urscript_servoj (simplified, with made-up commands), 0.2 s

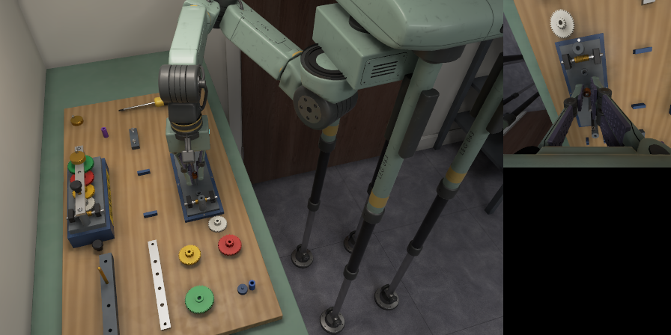R joints 66 107 -71 132 -65 92 -7, 550 30 81, -1 0 -100, 98 -22 -1, 11. Torso joints 618. Base. Camera 634 658 791, -22 -63 -74, -95 33 1
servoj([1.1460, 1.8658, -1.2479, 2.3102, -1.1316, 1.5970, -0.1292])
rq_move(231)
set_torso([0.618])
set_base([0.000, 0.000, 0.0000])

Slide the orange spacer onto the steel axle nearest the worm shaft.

servoj([1.1442, 1.8477, -1.2917, 2.3319, -1.1743, 1.5713, -0.1209])
rq_move(255)
set_base([0.000, 0.000, 0.0001])
